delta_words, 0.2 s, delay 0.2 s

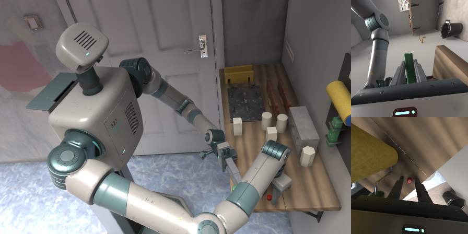R 202 982 563, 0 100 -1, 55 -1 -83, 40. L 94 897 571, 26 -1 -97, 0 100 -1, 29. Base. Camera 997, -11 67 73, 99 16 0

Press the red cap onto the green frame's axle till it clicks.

R down 1 near 1 tipaway 0 close 22 L right 0 tipaway 0 close 10 B500500500
